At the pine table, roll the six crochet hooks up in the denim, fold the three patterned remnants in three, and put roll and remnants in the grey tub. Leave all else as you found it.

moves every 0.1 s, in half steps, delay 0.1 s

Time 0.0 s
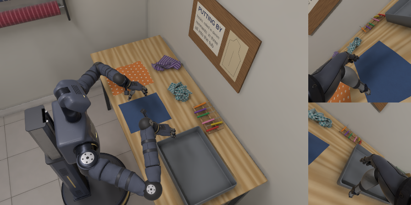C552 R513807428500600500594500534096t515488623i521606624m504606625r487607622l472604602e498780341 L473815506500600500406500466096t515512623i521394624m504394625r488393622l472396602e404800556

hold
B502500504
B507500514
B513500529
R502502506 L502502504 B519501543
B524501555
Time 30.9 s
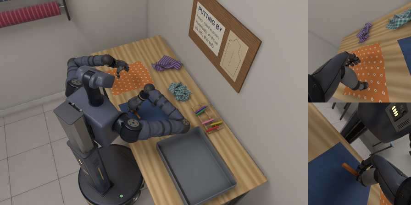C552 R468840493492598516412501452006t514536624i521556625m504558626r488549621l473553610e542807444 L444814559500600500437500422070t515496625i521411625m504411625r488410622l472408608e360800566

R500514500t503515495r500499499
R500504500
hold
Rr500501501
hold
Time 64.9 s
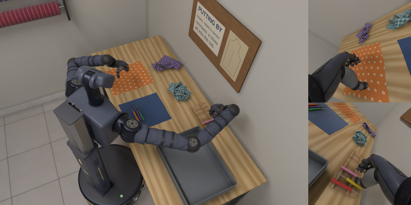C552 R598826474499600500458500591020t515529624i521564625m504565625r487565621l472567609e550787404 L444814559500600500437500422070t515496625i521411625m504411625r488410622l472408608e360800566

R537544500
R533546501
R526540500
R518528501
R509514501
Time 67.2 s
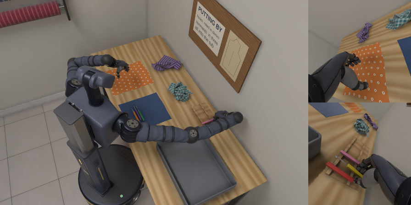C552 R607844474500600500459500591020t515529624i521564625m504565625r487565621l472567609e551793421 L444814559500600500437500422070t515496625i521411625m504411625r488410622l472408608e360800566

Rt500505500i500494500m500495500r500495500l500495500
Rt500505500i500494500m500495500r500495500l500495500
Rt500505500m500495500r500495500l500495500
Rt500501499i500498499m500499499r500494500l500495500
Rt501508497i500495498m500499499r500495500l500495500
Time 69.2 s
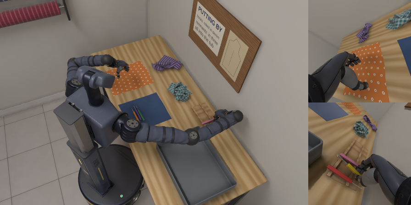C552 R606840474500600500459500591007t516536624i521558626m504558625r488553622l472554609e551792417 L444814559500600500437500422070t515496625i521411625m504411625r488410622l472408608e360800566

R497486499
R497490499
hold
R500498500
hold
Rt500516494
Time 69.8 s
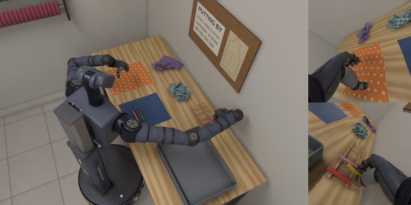C552 R605837474500600500459500591007t516536624i521558626m504558625r488553622l472554609e551791415 L444814559500600500437500422070t515496625i521411625m504411625r488410622l472408608e360800566

R498498501
R494490500
R487480499
R477468501
R467460503e498486460
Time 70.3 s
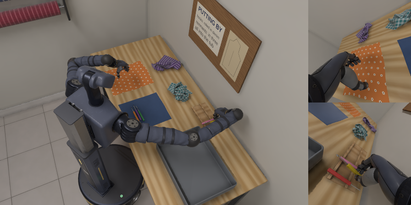C552 R604835474500600500459500591007t516536624i521558626m504558625r488553622l472554609e551790413 L444815559500600500437500422070t515496625i521411625m504411625r488410622l472408608e360800566

R460462504
R457470505500498500500
R451478507502488499500
R445484508504476498500t499515495i499487495r500497499
R439488510504470498500
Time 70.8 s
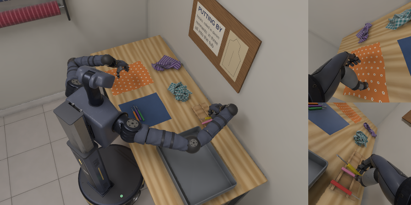C552 R592826475501600500453500588007t516536624i521558626m504558625r488553622l472554609e550788402 L444814559500600500437500422070t515496625i521411625m504411625r488410622l472408608e360800566

R432488513504468498500
R426490516504468498500
R423490517504468498500
R419490519504468498500e499494492
R416492518503470497500e500496494
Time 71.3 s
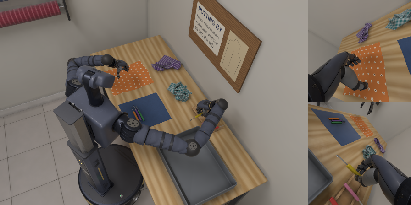C552 R572823480503600504429499570007t515535624i521557626m504557625r488552622l472554609e549788398 L444814559500600500437500422070t515496625i521411625m504411625r488410622l472408608e360800566

R414492518503470497500e500502500
R414494518502468499500e500506506
R416496518502468499500e502502510
R416500516504468498500
R416500516504470498500
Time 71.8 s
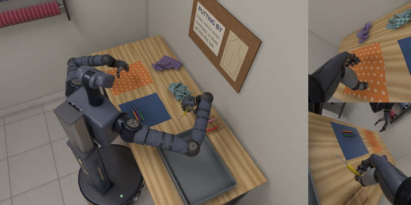C552 R551821484504600507413500549007t515535624i521557626m504557625r488552622l472554609e549789399 L444814559500600500437500422070t515496625i521411625m504411625r488410622l472408608e360800566

R416500516504470500500
R411502516504470500500
R405506516504470500500
R400508516503472501500
R398508516503472501500
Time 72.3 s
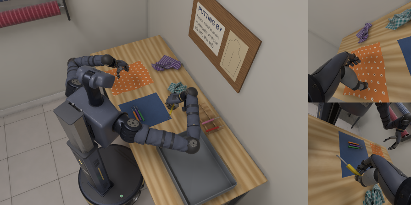C552 R527822489503599512403500522007t515535624i521557626m504557625r488552622l472554609e550792405 L444814559500600500437500422070t515496625i521411625m504411625r488410622l472408608e360800566

R397510517505470502500e502514551
R396512515505470502500e501514554
R400514514504470500500
R402514515504472500500
R408516513503472501500
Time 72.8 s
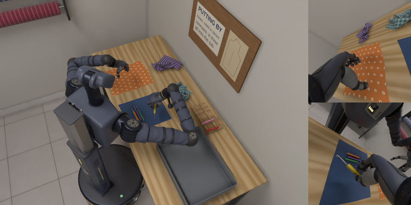C552 R499825493499599516400499495007t515535624i521557626m504557625r488552622l472554609e550796419 L444814559500600500437500422070t515496625i521411625m504411625r488410622l472408608e360800566

R415518510504470500500
R423518508504470500500
R433518506505470502500
R447520503505472502500
R458520498504474500500e484510539
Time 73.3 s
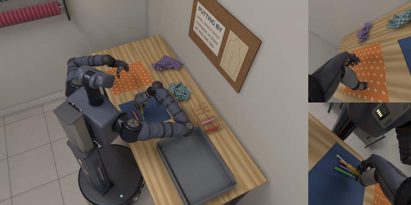C552 R477830496494598518405500467007t515535624i521557626m504557625r488552622l472554609e546803438 L444814559500600500437500422070t515496625i521411625m504411625r488410622l472408608e360800566

R470522495502480499500
R481524495502490499500
R487528495501496502500
R490530496
R492526497
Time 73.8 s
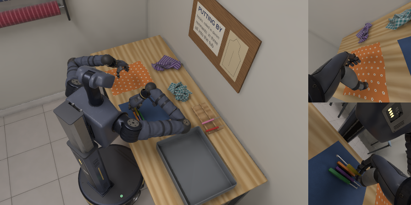C552 R469836495491598519411501453007t515535624i521557626m504557625r488552622l472554609e543806443 L444815559500600500437500422070t515496625i521411625m504411625r488410622l472408608e360800566

R495520498
R500510500
hold
Ri499488496m501497499r500497498
hold
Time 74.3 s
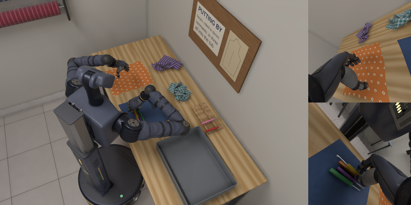C552 R468841495490598519411500454007t515535624i521557626m504557625r488552622l472554609e542809443 L444814559500600500437500422070t515496625i521411625m504411625r488410622l472408608e360800566

hold
R500502500
R500506500
R500508500
R500506500
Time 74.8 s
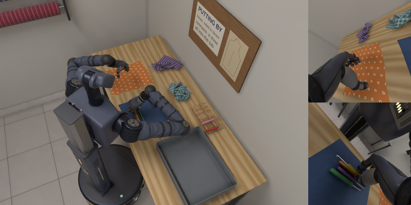C552 R468841495490598519411500454007t515535624i521557626m505557625r487552621l472554609e542809442 L444814559500600500437500422070t515496625i521411625m504411625r488410622l472408608e360800566

R500506500
R500506500
hold
hold
hold
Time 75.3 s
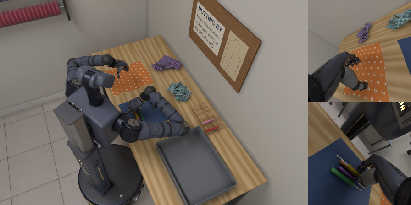C552 R468843495490598519411500454007t515535624i521557626m505557625r487552621l472554609e542810442 L444814559500600500437500422070t515496625i521411625m504411625r488410622l472408608e360800566

Rt500508498i500494498m500498499r500499500
Rt501500500i500499500m500499500r500499500
Rt500499500i500502500m500502500r500502500l500502500
Rt500498500i500503500m500503500r500503500l500503500
Rt500497500i500504500m500504500r500505500l500505500
Rt500494500i500508500m500506500r500511500l500508500
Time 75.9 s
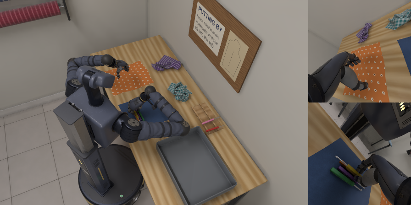C552 R468843495490598519411500454012t515532625i521560626m505560625r487554621l472557609e542810442 L444814559500600500437500422070t515496625i521411625m504411625r488410622l472408608e360800566

Rt500496500i500506500l500508500
Rr500508500l500508500
Ri500500499
hold
hold
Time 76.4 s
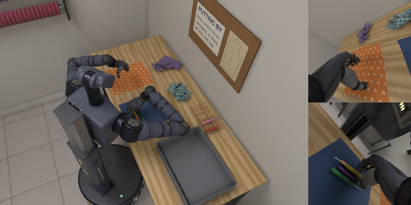C552 R468843495490598519411500454023t515528625i521566626m504565625r487565621l472567609e542810442 L444814559500600500437500422070t515496625i521411625m504411625r488410622l472408608e360800566

hold
R499494498
R500486500
R500476500
R503468501499502498500t500498500i500502500m500502500r500502500l501502500
R512464502497510497500
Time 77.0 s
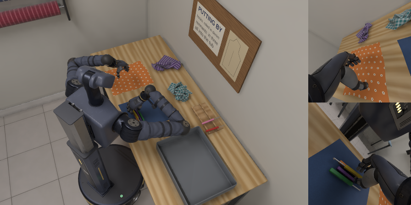C552 R468840495490598519411500454023t515528625i521565625m504565625r487566621l472568609e542809443 L444814559500600500437500422070t515496625i521411625m504411625r488410622l472408608e360800566

R523460503493518499500
R544458506491526499500
R567456509490530498500
R577464509488530496500e522462460
R581472507488530498500
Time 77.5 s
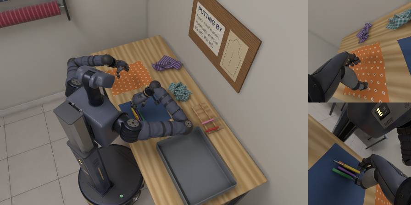C552 R477829496495599515404500471026t515526625i521567625m504567626r487568621l473570609e546802439 L444814559500600500437500422070t515496625i521411625m504411625r488410622l472408608e360800566

R577484503493532499500
R575492497497532499500
R575498493497532499500
R578498489498532501500
R579496486498532501500
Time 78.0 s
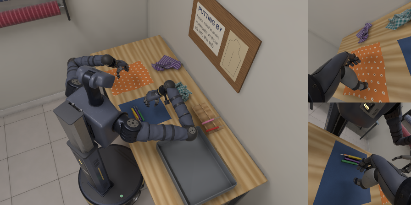C552 R499825496499600509400499500026t515526625i521567625m504567626r487568621l473570609e550796425 L444814559500600500437500422070t515496625i521411625m504411625r488410622l472408608e360800566

R582496483500532500500
R582498479500532500500
R583498476497532499500
R585498475497534499500
R585498475498534501500e494476444
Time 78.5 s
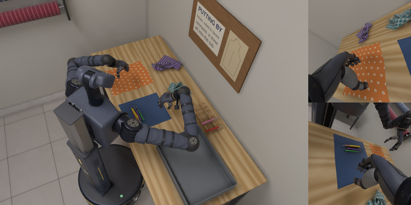C552 R521824491501600508405499530026t515526625i521567625m504567626r487568621l473570609e550793407 L444814559500600500437500422070t515496625i521411625m504411625r488410622l472408608e360800566

R585498475498532501500e493480453
R586498473497532499500e492486460
R584498473498532501500
R582498474500532500500
R579500476499532498500
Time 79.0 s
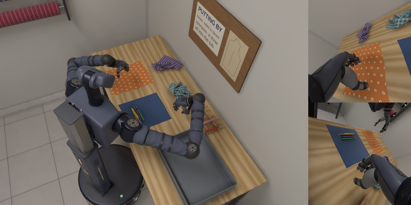C552 R545824484502600505419499558026t515526625i521567625m504567626r487568621l473570609e548789395 L444814559500600500437500422070t515496625i521411625m504411625r488410622l472408608e360800566

R578500478497532499500
R577498481498532501500
R573498483498532501500
R567500485497534499500
R564500488499532498500
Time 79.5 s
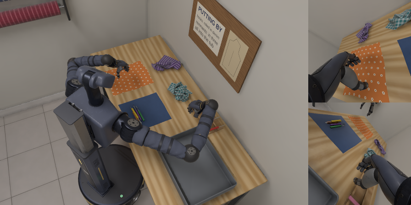C552 R566824478503600503440499580026t515526625i521567625m504567626r487568621l473570609e546787390 L444815559500600500437500422070t515496625i521411625m504411625r488410622l472408608e360800566

R560500494500528500500
R558506498500522500500
R557524502499512498500
R557540502
R549552503e509512533
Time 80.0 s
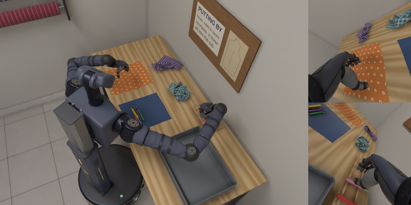C552 R583826476504600502460500592026t515526625i521567625m504567626r487568621l473570609e547788393 L444814559500600500437500422070t515496625i521411625m504411625r488410622l472408608e360800566

R540556503
R522548502
R506540500
R502530499
R500526500500500500500
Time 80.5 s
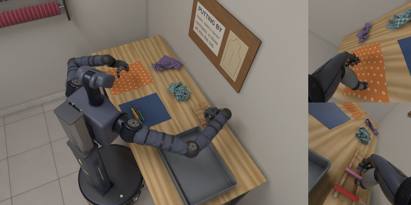C552 R591839477504600502460500592026t515526625i521567625m504567626r487568621l473570609e548792399 L444814559500600500437500422070t515496625i521411625m504411625r488410622l472408608e360800566

R500518500
R500512500
hold
hold
hold
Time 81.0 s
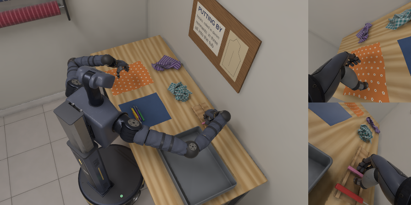C552 R591844477503600502460500592026t515526625i521567625m504567626r487568621l473570609e548793399 L444814559500600500437500422070t515496625i521411625m504411625r488410622l472408608e360800566

Rt500507500i500496500m500495500r501496500l500495500
hold
Rt500506500i500496500m500494500r500496500l500495500
Rt500506499i500496500m500494499r500496500l500495500
Ri500496500m500494499r500496500l500495500
Rt500505500i500495500m500495500r500496500l500495500
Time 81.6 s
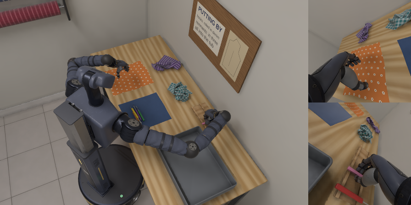C552 R591843477504600502460500592012t515534625i521562625m504560625r488563621l473563609e548793399 L444814559500600500437500422070t515496625i521411625m504411625r488410622l472408608e360800566

Rt499499500i500497500m499500500r500496500l500495500
Rt500506498i500498499m500500499r500495500
Rt501513495i499495498m500498498
Rt502518493i499493497m500496498
Rt502515494m500495498r500498499
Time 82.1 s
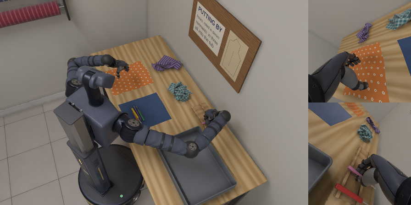C552 R591843477504600502460500592008t515536624i521560625m504559625r488556621l473557609e548793399 L444814559500600500437500422070t515496625i521411625m504411625r488410622l472408608e360800566

Rt501514495i500491497m500494498
Ri500490497
Rr500499500
hold
R498498501
